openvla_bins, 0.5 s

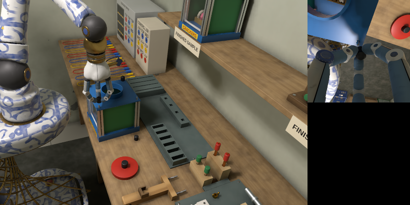R -196 -18 910, -7 81 58, 22 58 -78, 11, tips 0 -10 146, 13 7 146, -13 8 146. Base. Camera 737, 7 -81 -59

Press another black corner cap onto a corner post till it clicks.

126 134 136 118 127 129 0 128 128 128 128 129 128 129 128 128 128 128 128
